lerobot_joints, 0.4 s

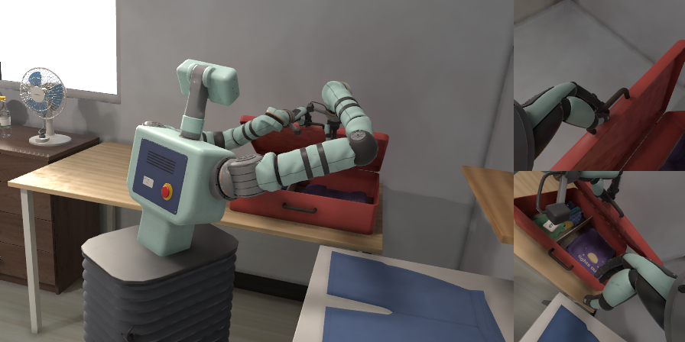R joints 109 76 -63 103 133 -102 61, 503 -193 351, -16 -8 -98, 88 45 -18, 35, tips 13 15 104, 18 63 105, 3 63 106. L joints 87 21 -42 101 31 -119 100, 618 -6 381, 77 8 -64, -63 -6 -77, 0, tips 14 -35 104, 19 -43 105, 4 -39 103. Torso joints 188. Base. Camera -773 -1080 748, 69 65 -31, 70 -71 8
{"right_j1.pos": 109.4, "right_j2.pos": 76.0, "right_j3.pos": -63.0, "right_j4.pos": 103.2, "right_j5.pos": 133.1, "right_j6.pos": -102.3, "right_j7.pos": 60.6, "right_grip.pos": 43, "right_thumb_x.pos": 12.7, "right_thumb_y.pos": 15.5, "right_thumb_z.pos": 104.3, "right_index_x.pos": 18.1, "right_index_y.pos": 63.2, "right_index_z.pos": 105.3, "right_middle_x.pos": 3.2, "right_middle_y.pos": 63.0, "right_middle_z.pos": 105.6, "left_j1.pos": 87.2, "left_j2.pos": 21.4, "left_j3.pos": -42.4, "left_j4.pos": 101.4, "left_j5.pos": 31.0, "left_j6.pos": -119.4, "left_j7.pos": 100.1, "left_grip.pos": 0, "left_thumb_x.pos": 14.0, "left_thumb_y.pos": -35.5, "left_thumb_z.pos": 103.6, "left_index_x.pos": 19.3, "left_index_y.pos": -42.5, "left_index_z.pos": 104.7, "left_middle_x.pos": 4.1, "left_middle_y.pos": -38.9, "left_middle_z.pos": 102.5, "t1.pos": 187.9, "forward.pos": 0.0, "left.pos": 0.0, "turn_left.pos": 0.0}

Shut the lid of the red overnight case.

{"right_j1.pos": 109.3, "right_j2.pos": 76.2, "right_j3.pos": -62.9, "right_j4.pos": 103.5, "right_j5.pos": 133.1, "right_j6.pos": -102.2, "right_j7.pos": 60.5, "right_grip.pos": 43, "right_thumb_x.pos": 12.7, "right_thumb_y.pos": 16.0, "right_thumb_z.pos": 104.3, "right_index_x.pos": 18.1, "right_index_y.pos": 63.3, "right_index_z.pos": 105.3, "right_middle_x.pos": 3.2, "right_middle_y.pos": 63.0, "right_middle_z.pos": 105.5, "left_j1.pos": 81.7, "left_j2.pos": 16.9, "left_j3.pos": -44.4, "left_j4.pos": 105.1, "left_j5.pos": 27.7, "left_j6.pos": -124.7, "left_j7.pos": 103.0, "left_grip.pos": 0, "left_thumb_x.pos": 17.0, "left_thumb_y.pos": -53.4, "left_thumb_z.pos": 95.6, "left_index_x.pos": 16.6, "left_index_y.pos": -31.2, "left_index_z.pos": 99.5, "left_middle_x.pos": 4.1, "left_middle_y.pos": -37.9, "left_middle_z.pos": 102.5, "t1.pos": 188.5, "forward.pos": -0.1, "left.pos": -0.1, "turn_left.pos": 0.0}
